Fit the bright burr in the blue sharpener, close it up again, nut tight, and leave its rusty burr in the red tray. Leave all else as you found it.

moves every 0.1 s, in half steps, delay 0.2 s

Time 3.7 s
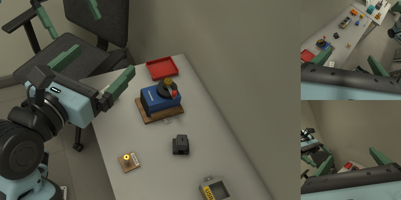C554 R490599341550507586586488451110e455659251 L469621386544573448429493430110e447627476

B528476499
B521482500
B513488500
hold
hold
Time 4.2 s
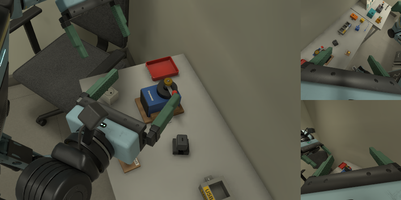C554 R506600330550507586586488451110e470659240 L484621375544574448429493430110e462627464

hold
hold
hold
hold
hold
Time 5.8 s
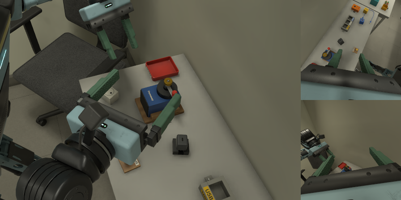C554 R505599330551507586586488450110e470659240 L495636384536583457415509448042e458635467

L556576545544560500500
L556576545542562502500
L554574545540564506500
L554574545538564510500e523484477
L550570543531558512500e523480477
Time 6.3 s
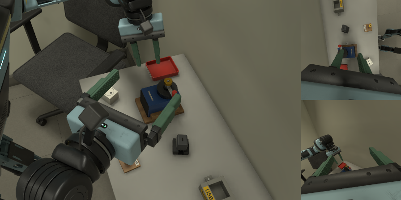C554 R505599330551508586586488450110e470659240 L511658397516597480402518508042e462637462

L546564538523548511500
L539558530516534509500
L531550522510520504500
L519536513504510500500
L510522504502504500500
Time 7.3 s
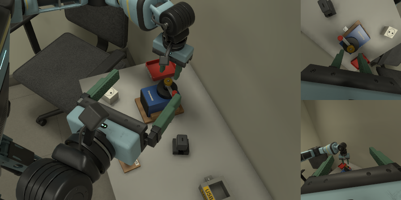C554 R505599330550507586586488450110e470659240 L525680408500600500416500554042e467637456

L500514498
L498530498
L498540498498500500500
L500540498
L500534500
L500522500
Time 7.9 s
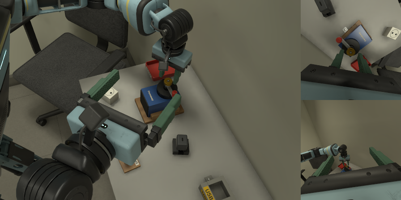C554 R505599330550507586586488450110e470659240 L524688408500600499416500554042e466641456

L500510500
hold
hold
L500500500500500500470
hold
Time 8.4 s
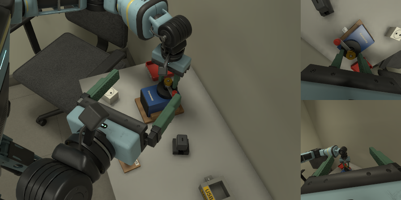C554 R505599330550507586586488450110e470659240 L524691408500600500416500554042e466642456

hold
hold
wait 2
L500500500500474500500
L500500500500446500500
L500500500500418500500
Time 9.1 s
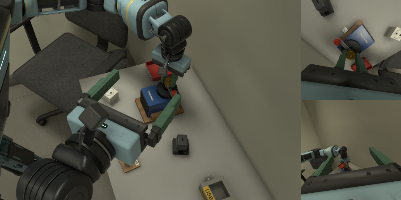C554 R505599330550507586586488450110e470659240 L525691408500600500415500552027e466642456

L500500500500398500500
L500500500500392500500
L500500500498390500500
L500500500498388500500
L502500500498390500500
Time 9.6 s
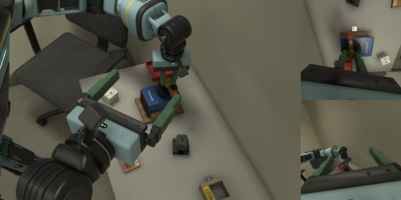C554 R505599330550507586586488450110e470659240 L524691408500600500405500469027e465645455

L502500500498390502500
L502500500498388502500
L502500500498388500500
L502500500498390500500
L502500500498390500500
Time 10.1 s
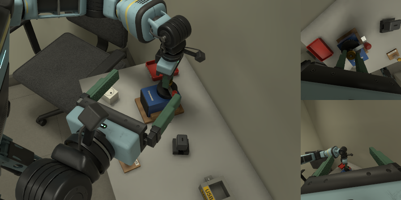C554 R505599330551507586586488450110e470659240 L524691408500600500480500402027e465649454

L502500502498388500500
L502500502498388500500
L502500502498388500500
L502500502498390500500
L502500502498390500500
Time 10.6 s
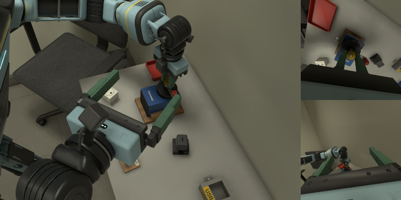C554 R505599330551507586586488450110e470659240 L524691408500600500575500433027e464653451

L502500504498388500500
L502500504498392500500
L500500504500410500500e500500500
L500500504500434500500
L500500504500464500500
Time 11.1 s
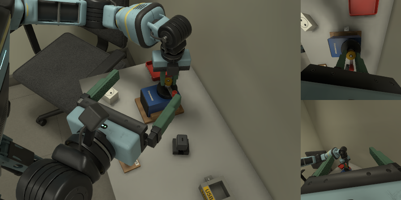C554 R505599330551507586586488450110e470659240 L524691407500600500596500528026e464657449

hold
L500500504500498500500
hold
L500500504500500500510
L500500504500496500509
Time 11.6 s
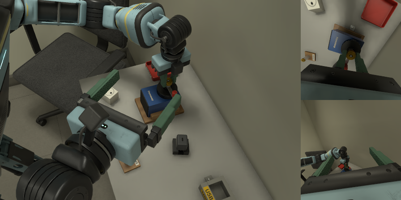C554 R505599330550507586586488450110e470659240 L525691407501600499587500550026e464657449

hold
L500500500500522500500
L500500498502552500500e503480510
L500498498502582500500e505464518
L500498500500604500500
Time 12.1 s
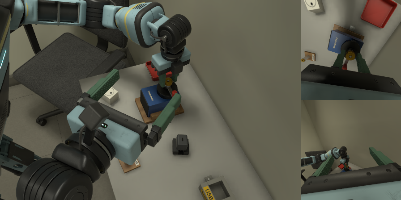C554 R505599330550507586586488450110e470659240 L524691408500600500591500541035e464655450

L500500502500612500500
L500502500500614500500
L500500498500614498500
L500500500500614498500
L500498500502614498500
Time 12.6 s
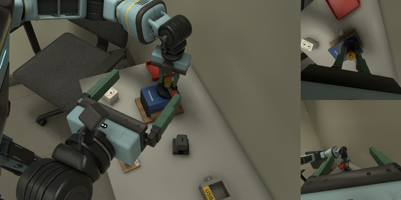C554 R505599330550507586586488450110e470659240 L525691408500600500584500446035e465649454

L500498500502614500500
L500500500500614500500
L500500500500614500500
L498500500502614500500
L500500500500614498500
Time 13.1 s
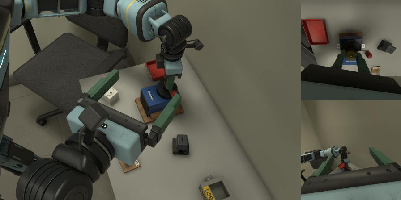C554 R505599330550507586586488450110e470659240 L525690408500600500492500400035e465645455

L502500500500614500500
L500500500502614500500
L500498500500614500500
L500500500500614500500
L500500500500612500500
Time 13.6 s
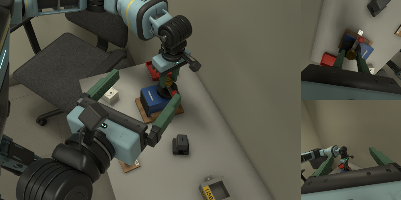C554 R505599330550507586586488450110e470659240 L524690408500600500408500460035e466641456

L500500500500612500500
L500500500500614498500
L500500500500614498500
L500500500502614500500
L500498500502614500500
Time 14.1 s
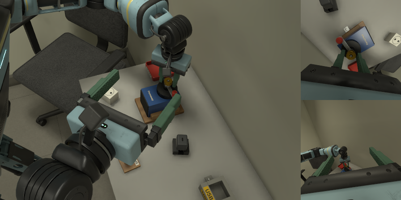C554 R505599330550507586586488450110e470659240 L524690408501600500421501562035e466639457

L500498500500614500500
L500500500500610500500
L500500500502592500500
L500500500502570500477
L500500500500542500500
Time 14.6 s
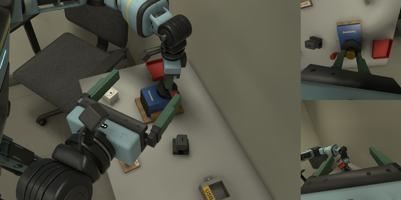C554 R505599330550507586586488450110e470659240 L524690408500600500514500599035e466637457

hold
L500500502500480500500
L500500502500448500500
L500500500500418500500
L500500500498394500500
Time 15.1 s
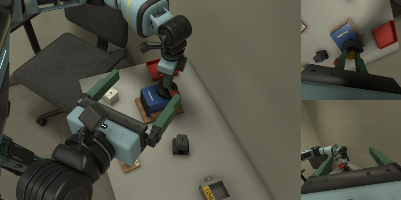C554 R505599330551507586586488450110e470659240 L524690408500600500528500596026e466637457

L500500500498386500500
L500500500498384500500
L500500500498384500500
L500500500498384500500
L500500500498384500500
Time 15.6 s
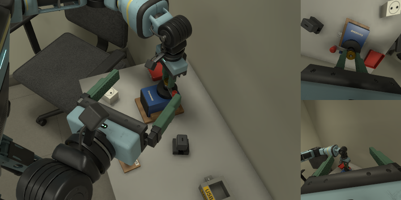C554 R505599330550507586586488450110e470659240 L524690408500600500434500575026e466639456

L500500500498384500500
L500500500498384500500
L500500500498384500500
L500500500498384498500e498504502
L502500500498384500500
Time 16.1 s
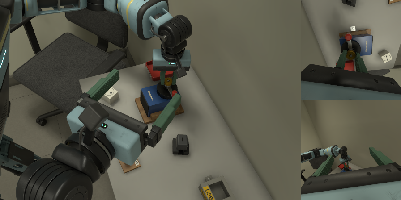C554 R505599330550507586586488450110e470659240 L524690408500600500403500475026e466642455

L502500500498384500500
L502500500500384500500
L502500500500384500500
L502500500498384500500
L502500500498384500500
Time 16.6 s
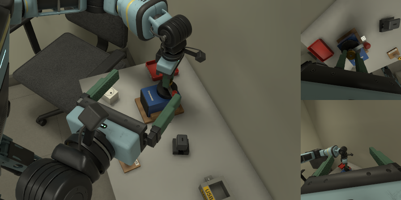C554 R505599330550507586586488450110e470659240 L524690408500600500478500403026e466644455

L502500500498384500500
L502500500498386500500
L502500500498384500500
L502500500498384500500
L502500500498384500500
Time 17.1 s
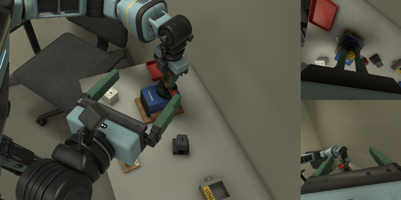C554 R505599330550507586586488450110e470659240 L524690408500600500576500435026e465648453

L502500502498384500500
L502500502498388500500
L500500502500406500500
L500500500500430500500
L500500500500460500500
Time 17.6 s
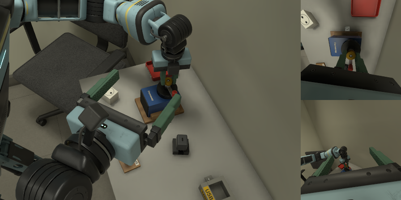C554 R505599330551507586586488450110e470659240 L524690408500600500594500535026e465653451

hold
hold
hold
L500500502500496500510
hold
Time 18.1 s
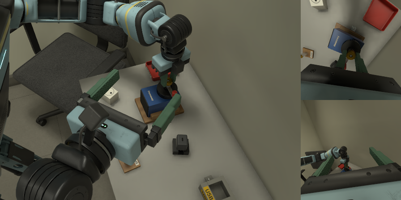C554 R505599330550507586586488450110e470659240 L524690408500600500582500557026e464654451

L500500500500522500500
L500500500500554500500
L500500500500584500500
L500500500500604500500
L502498500500614498500
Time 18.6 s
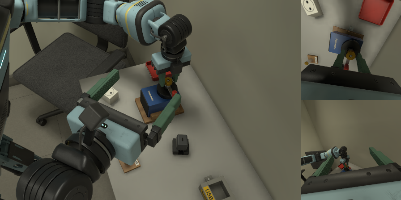C554 R505599330550507586586488450110e470659240 L524690408500600500597500525036e465652452

L500500500500616498500
L500500500500616498500
L500500500502616500500
L500498500502616500500
L500500498500618500500
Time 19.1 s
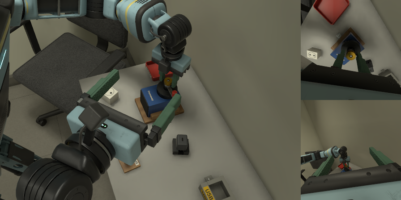C554 R505599330550507586586488450110e470659240 L525690408500600500567500426036e465647454

L500500500500616500500
L500500500500616498500
L500500500500616498500
L500500500502616500500
L500500500502616500500
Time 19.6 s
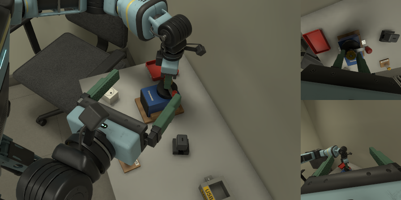C554 R505599330550507586586488450110e470659240 L524690408500600500464500407036e465644455

L500500500500616500500
L500498502500616500500
L500500500500616500500
L500500500500616500500
L500500500500616500500
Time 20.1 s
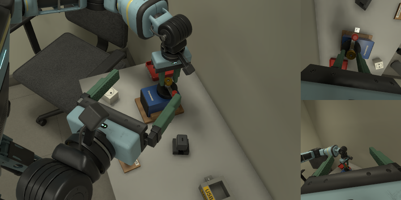C554 R505599330550507586586488450110e470659240 L524690408500600500401500490036e466640456

L500500500500616498500
L500500500500616498500
L500500500502618500500
L500500500502618500500
L500500500502616500500
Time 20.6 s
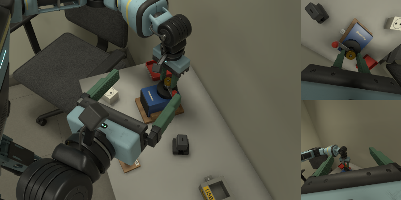C554 R505599330550507586586488450110e470659240 L524690408500600500446500584036e466638457

L500500500500612500500
L500500500500594500500
L500500500500570500476
L500500500500544500500
hold
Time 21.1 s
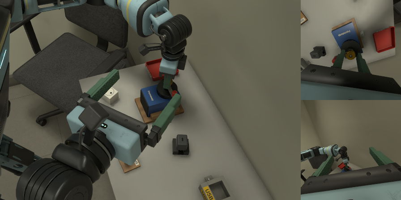C554 R505599330550507586586488450110e470659240 L524690408500600499535501594028e466636457

L500500502500480500500
L500500502500446500500
L500500502500416500500
L500500500500394500500
L500500500500386500500
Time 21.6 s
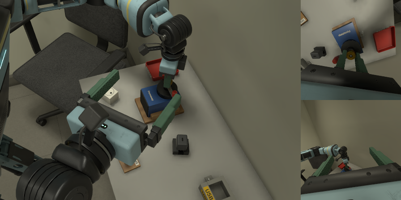C554 R505599330551507586586488450110e470659240 L524690408500600500507500600026e466637457

L500500500500384500500
L500500500498384500500
L500500500498384500500
L500500500498384500500
L500500500498384500500
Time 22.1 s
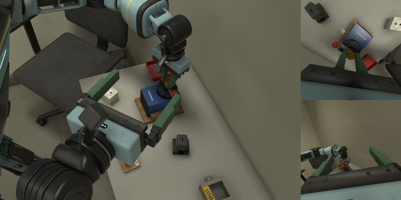C554 R505599330550507586586488450110e470659240 L524690408500600500415500552026e466639456

L500500500498384500500
L500500500498384500500e500502500
L500500500498384500500
L500500500498384500500
L502500500498384500500
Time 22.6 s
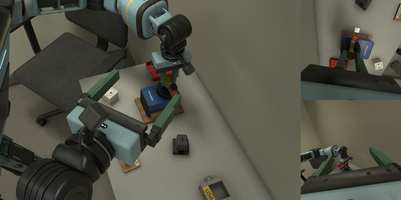C554 R505599330550507586586488450110e470659240 L524690408500600500415500448026e466641456

L502500500498384502500
L502500500498384502500
L502500500498384500500
L502498500498384500500
L502498500498384500500
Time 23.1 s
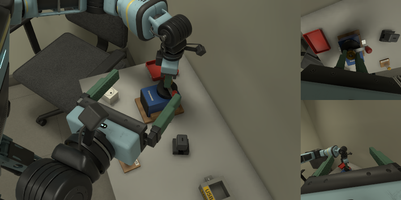C554 R505599330550507586586488450110e470659240 L524690408500600500507500400026e465645455

L502498500498384500500
L502498500498384500500
L502498500498384500500
L502498500498384500500
L502498500500384500500
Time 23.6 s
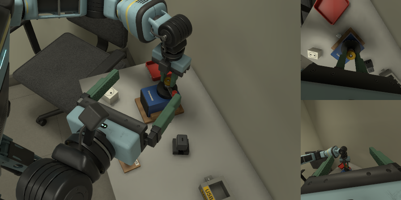C554 R505599330550507586586488450110e470659240 L524690408500600500592500461026e465649453

L500498502500388500500
L500498500498406500500
L500500500500428500500
L500500500500460500500
hold
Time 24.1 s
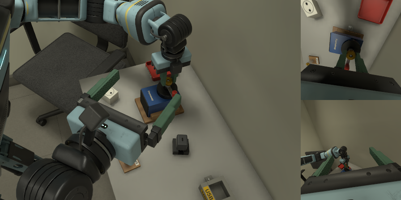C554 R505599330550507586586488450110e470659240 L524690408500600500587500550026e465653451

hold
L500500502500496500510
hold
L500500500500522500500
L500500500500554500500
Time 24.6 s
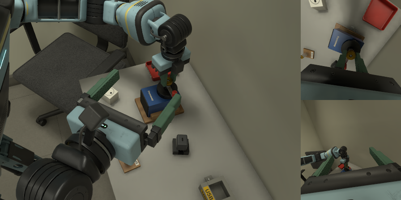C554 R505599330551507586586488450110e470659240 L524690408500600500583500556026e465653451

L500500500500586500500
L502498500500608500500e503464516
L500500500500616500500
L500498500500618498500
L498502500500618498500
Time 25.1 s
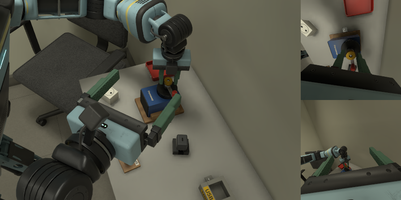C554 R505599330550507586586488450110e470659240 L525689408500600500598500478036e465647454

L500500500502618498500
L500500500502618500500
L500500500500618500500
L502498500500618500500
L500500500500618500500
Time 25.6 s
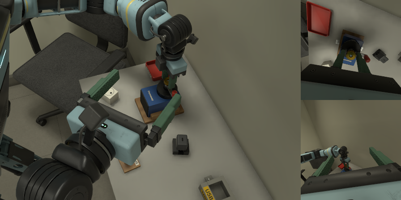C554 R505599330550507586586488450110e470659240 L524690408500600500523500403036e465643455

L500500500500618500500
L500500500500618498500
L500500500500618498500
L500500500502620500500
L500498500502620500500
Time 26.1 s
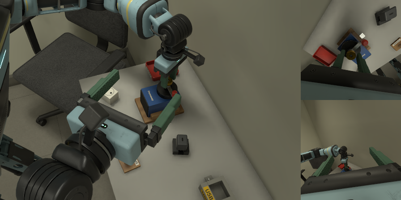C554 R505599330550507586586488450110e470659240 L524690408500600499422500437036e466640456

L500500500500618500500
L500500500500618500500
L500500500500618500500
L500500500500616498500
L500500500500614500500
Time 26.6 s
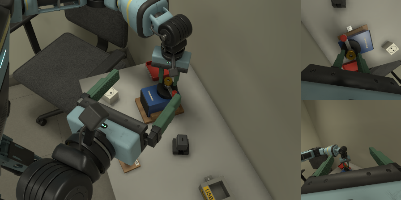C554 R505599330550507586586488450110e470659240 L525690408500600500410500543036e466638456

L500500500502612500500
L500500500502610500500
L500500500500596500500
L500500500500576500476
L500500500500550500500
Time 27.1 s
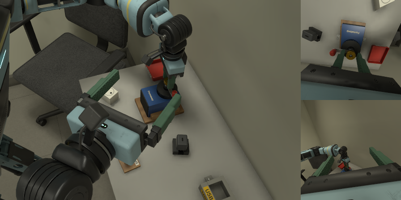C554 R505599330550507586586488450110e470659240 L524690408500600500489500599036e466636457

L500500500500524500500
L500500502500486500500
L500500502500452500500
L500500502500420500500
L500500500500396500500
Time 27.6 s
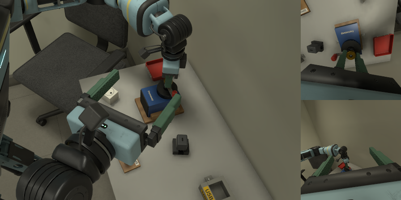C554 R505599330551507586586488450110e469659240 L524690408500600500496500600026e466636457

L500500500498384500500
L500500500498382500500e500500502
L500500500498382500500
L500500500498382500500
L500500500498382500500
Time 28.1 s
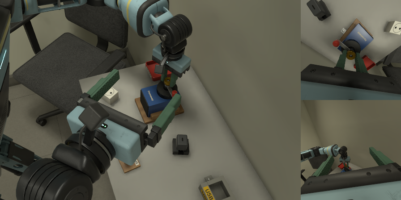C554 R505599330551507586586488450110e470659240 L524690408500600500411500545026e466637457

L500500500500382500500
L500500500500382500500
L500500500498380500500
L502500500498382500500
L502498500498382500500
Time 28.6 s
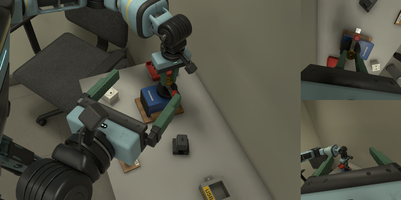C554 R505599330550507586586488450110e470659240 L524690408500600500420500440026e466640456

L502498500498382500500
L502498500498380500500
L502498500498382500500
L502498500498382500500
L502498500498382500500
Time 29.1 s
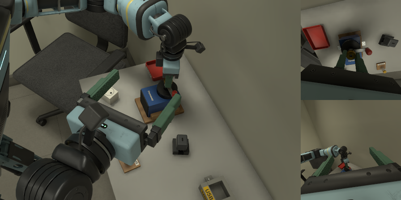C554 R505599330550507586586488450110e470659240 L524690408500600500520500402026e466643455

L502498500498380500500
L502498502498380500500
L502498502498380500500
L502498502498382500500
L502498502500384500500e498508498
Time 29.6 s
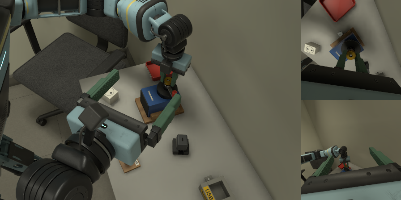C554 R505599330551507586586488450110e470659240 L524689408500600500597500475026e465647454

L502498502500400500500
L500498502500422500500
L500500502500454500500
L500500502500484500500
hold
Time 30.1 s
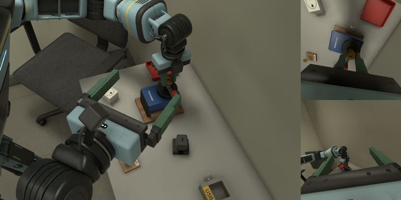C554 R505599330551507586586488450110e470659240 L524689408500600500585500553026e465650453

L500500502500500500500
L500500502500500500510
L500500502500496500500
L500500500
L500500498500518500500
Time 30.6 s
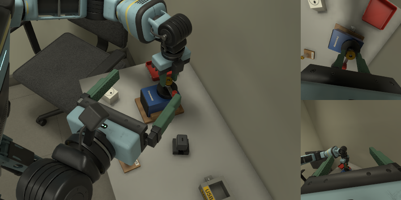C554 R505599330550507586586488450110e470659240 L524689408500600500583500555036e465650453

L500500498500546500500
L500500500500578500500
L500500502500604500500
L500498502500616498500
L500500500500618498500
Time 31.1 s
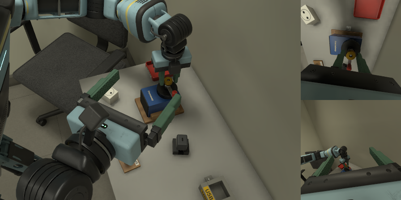C554 R505599330550507586586488450110e470659240 L525689408500600500600500505036e465648454

L500500498502618498500
L500500498502618500500
L500500500502618500500
L500500502500618500500
L500500500500620500500
